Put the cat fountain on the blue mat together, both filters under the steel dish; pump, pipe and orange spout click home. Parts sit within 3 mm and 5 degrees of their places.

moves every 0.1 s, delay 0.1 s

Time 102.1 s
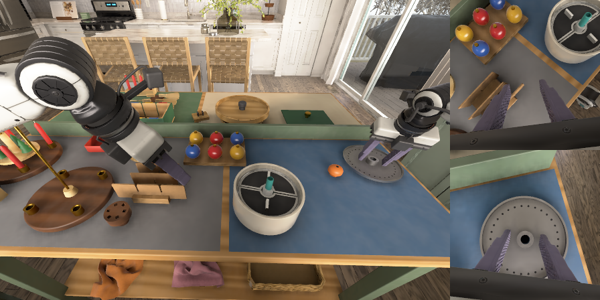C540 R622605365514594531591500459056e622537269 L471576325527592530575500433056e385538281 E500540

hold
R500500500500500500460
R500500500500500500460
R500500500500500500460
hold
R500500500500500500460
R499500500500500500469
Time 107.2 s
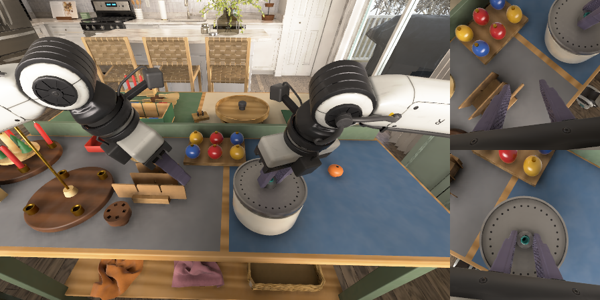C540 R525585325489594532595500532031e605525286 L471577325527592530575500433056e385538281 E500540

R500502500
hold
hold
R500501500500500499531
hold
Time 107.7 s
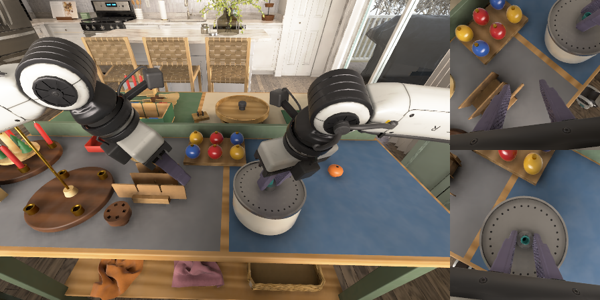C540 R525586325489594532595500532031e605526286 L471577325527592530575500433056e385538281 E500540

hold
R500501500500500500500
hold
hold
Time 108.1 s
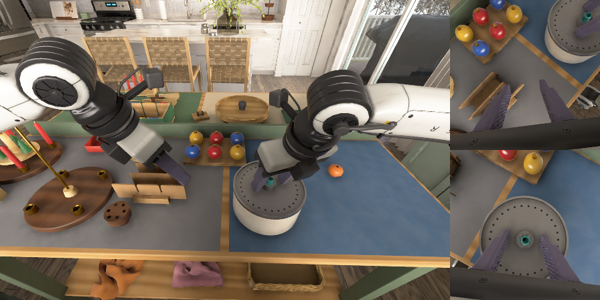C540 R525587325489594532595500533062e605526286 L471577324527592530575500433056e385538281 E500540

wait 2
R500493500
R500486500
R500483500
R501484500
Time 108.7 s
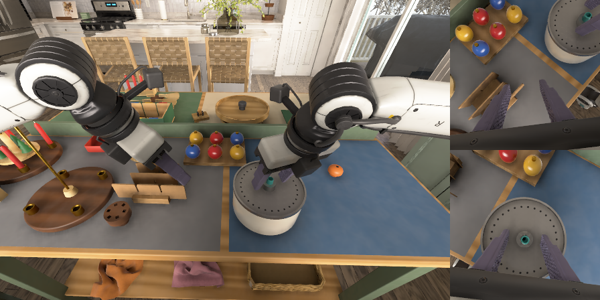C540 R525583325489594532595500532062e605525286 L471577325527592530575500433056e385538281 E500540

R505489503500501500500
R511493506500502500500
R523493511500505500500
R535491517500507500500
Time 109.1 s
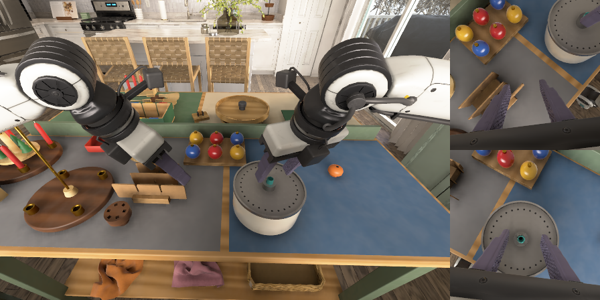C540 R527578326490594533595500531062e606523284 L471577325527592530575500433056e385538281 E500540

R544493521500510500500
R548497522500512500500
R548501523500512500500e516502483
R548506524500512499500
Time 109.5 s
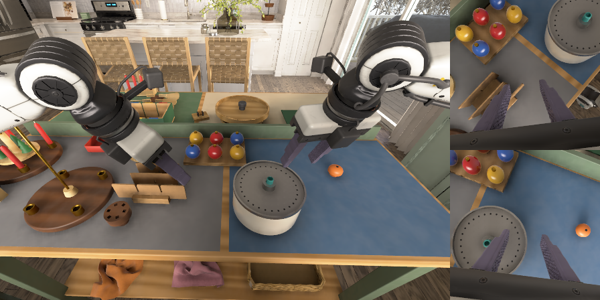C540 R545575335494594534599500517062e615524277 L471577325527591530575500433056e385538281 E500540

R548511523500513499500
R547516522500513500500
R545521521501512500500
R542525520501512499500
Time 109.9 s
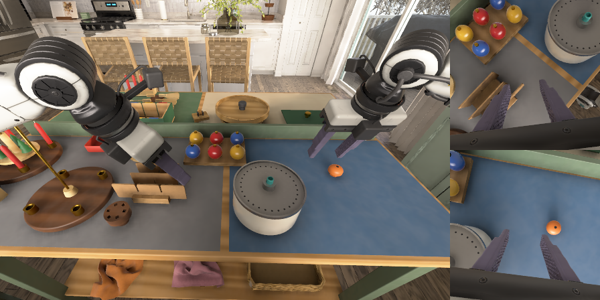C540 R567580345501594533600500498062e620527271 L471576324527592530575500433056e385538281 E500540

R536525517500510499500
R528523513500508499500
R519517508501505500500
R511511505501503500500
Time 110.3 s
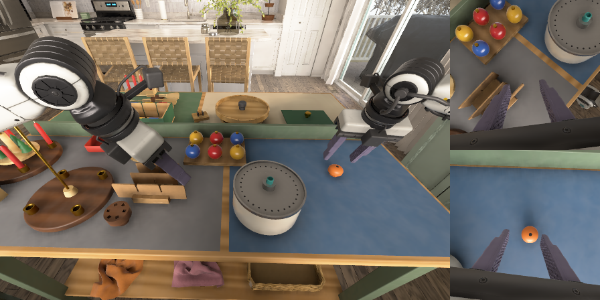C540 R583591352506594533598499482062e622532269 L471576324527592530575500433056e385538281 E500540

R505505503
hold
hold
hold
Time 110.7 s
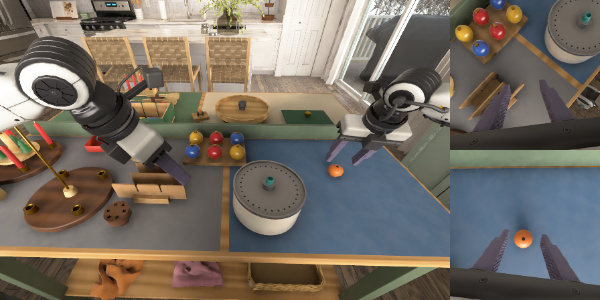C540 R586594354507594533598500480062e622533269 L471576325527592530575500433056e385538281 E500540

hold
R500503500
R500508500
R500515500e500502500
R499519500e500503500
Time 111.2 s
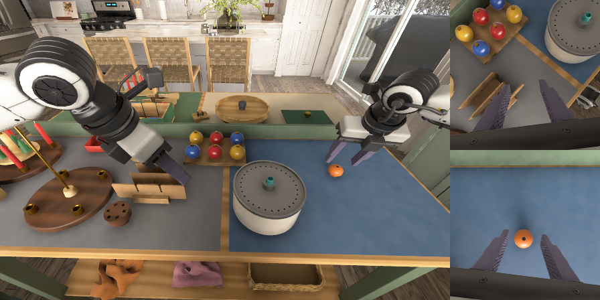C540 R586595354507594533598499480062e622533269 L471576325527592530575500433056e385538281 E500540

R499520500e501505499
R499519500
R500513500
R500508500
